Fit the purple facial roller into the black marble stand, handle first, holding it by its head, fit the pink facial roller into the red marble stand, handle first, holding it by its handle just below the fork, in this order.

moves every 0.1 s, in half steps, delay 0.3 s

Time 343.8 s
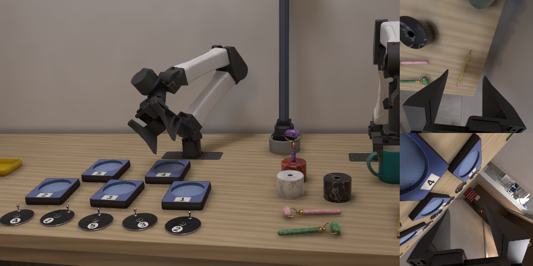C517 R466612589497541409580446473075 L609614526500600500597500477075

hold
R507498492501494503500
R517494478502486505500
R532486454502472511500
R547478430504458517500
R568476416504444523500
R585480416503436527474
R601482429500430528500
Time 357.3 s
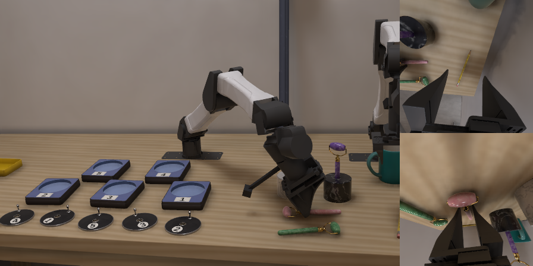C517 R557641526558581494505503600011 L609614526500600500597500477075

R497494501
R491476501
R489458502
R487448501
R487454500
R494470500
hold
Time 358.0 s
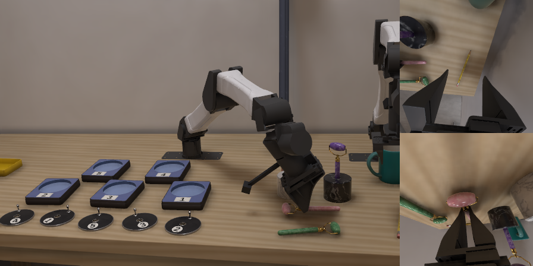C517 R556636526558582495505502600012 L609614526500600500597500477075

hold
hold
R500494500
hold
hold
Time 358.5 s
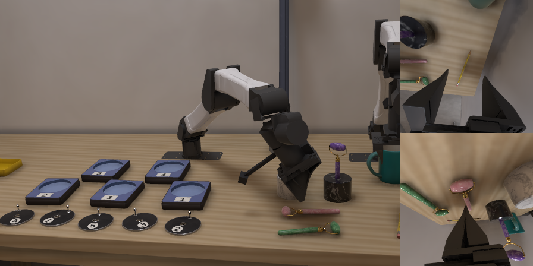C517 R554632526558582495505503600000 L609614526500600500597500477075

R500500500500500500500
hold
hold
hold
hold
R500500500500500500540
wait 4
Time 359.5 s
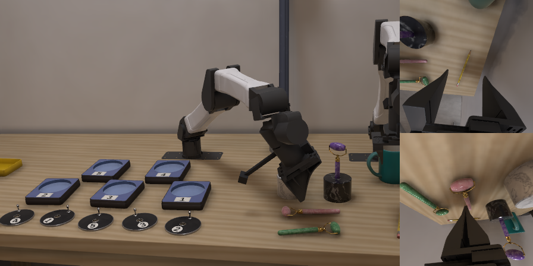C517 R555632526558582495505503600022 L609614526500600500597500477075

R500506500
R503516499
R504528500
R509536499498502499500
R509536499
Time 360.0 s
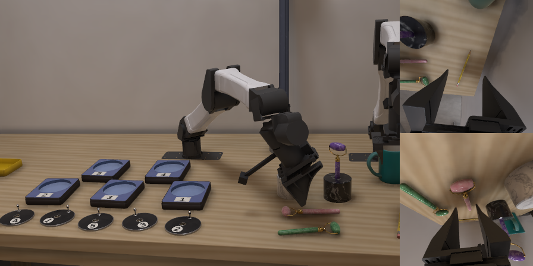C517 R555633526557582495505502600040 L609614526500600500597500477075

R507528498
R505516498
hold
hold
hold
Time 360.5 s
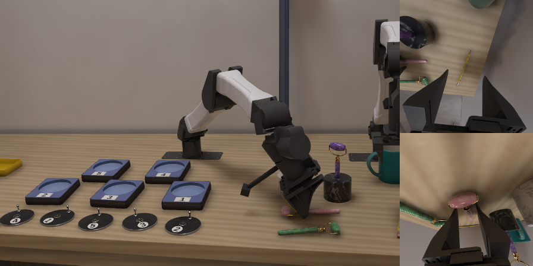C517 R556640526558582495506503600040 L609614526500600500597500477075

hold
hold
hold
R501504496498500499460
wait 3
R499502502
R497496501
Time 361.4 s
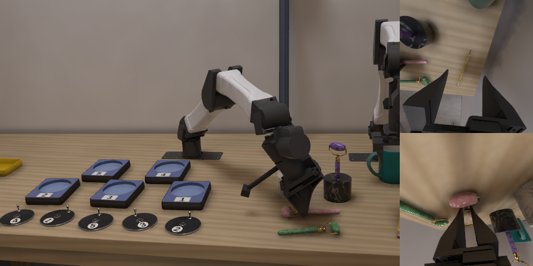C517 R556640525558581494506504600011 L609614526500600500597500477075

R495486502
R493470502
R489458502
R489456500
R489464500
R494476500
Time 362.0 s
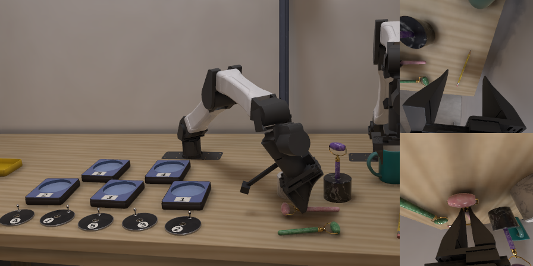C517 R555636526558581494506503600011 L609614526500600500597500477075

hold
R500492500
hold
R500492500501502498500
R502488507505508498500
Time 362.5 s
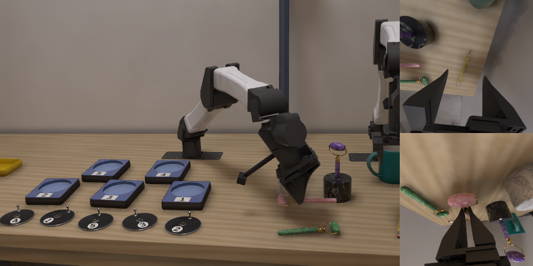C517 R554632526557582494506503600011 L609614526500600500597500477075

R503478516514514497500
R503468527528526493500
R508458537540536491500
R508458548548546490500
R508454552554548492500
R508454554556550493500
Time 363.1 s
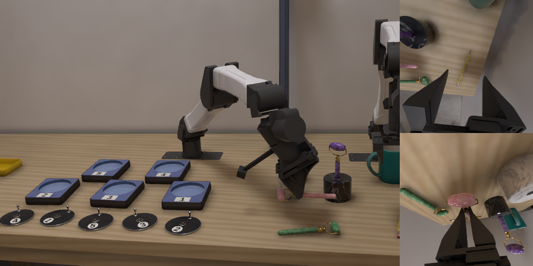C517 R554628529559581496518491598011 L609614526500600500597500477075

R507452556557550496500
R508454554559550496500
R508450552559550496500
R508454552558548498500
R508456552558548498500
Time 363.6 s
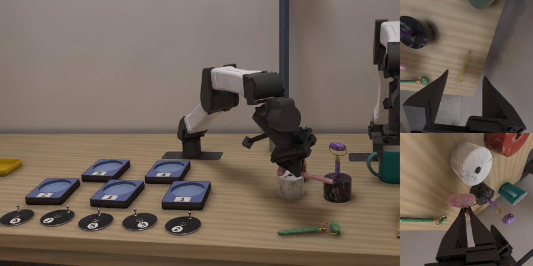C517 R555618541563578506552452571011 L609614526500600500597500477075

R508460552558548500500
R508462548558548500500
R508464548559548501500
R509466550561546503500
R511470551561546503500
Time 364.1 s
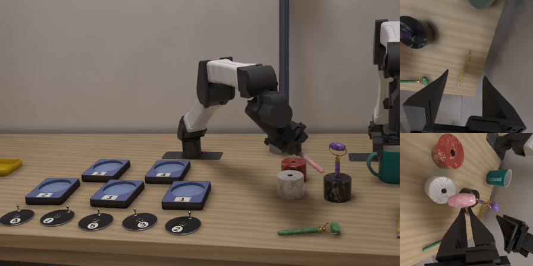C517 R557609553567573516571431517011 L609614526500600500597500477075

R509474550560544505500
R508478552562544506500
R506480553564544507500
R504480553563542509500
R504480551563542509500
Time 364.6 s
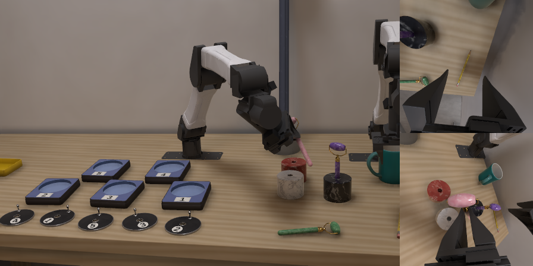C517 R558603565571566524569441458011 L609614526500600500597500477075

R504484546559538509500
R504490542553532507500
R505502532541524505500
R504510523528516504500
R504508512515510501500
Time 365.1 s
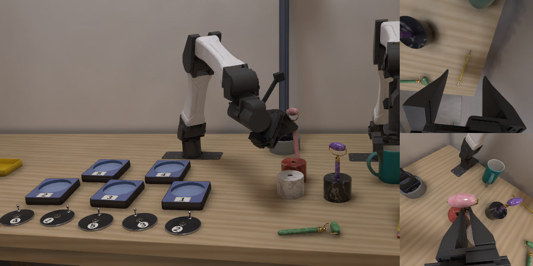C517 R559601577575558532550483415011 L609614526500600500597500477075

R502500505507504498500
hold
hold
hold
hold
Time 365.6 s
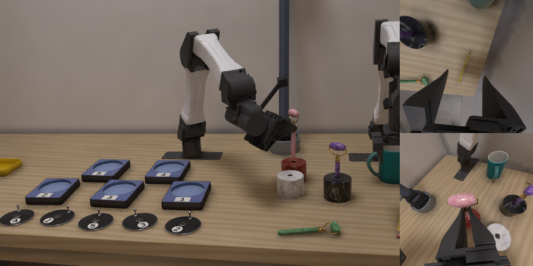C517 R559603580575557533543495410011 L609614526500600500597500477075

hold
R502502505500500494500
R504510508501500492500
R502508507
hold
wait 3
